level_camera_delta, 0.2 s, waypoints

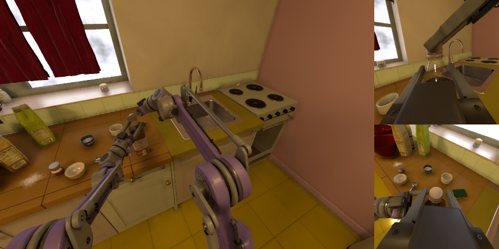R -281 422 625, -76 57 30, 37 0 93, 49. L -280 480 634, 23 -17 96, 97 0 -24, 62. Camera 698, 0 61 79, 100 0 0

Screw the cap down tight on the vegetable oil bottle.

R500501500500500500479 L500500500500500500494
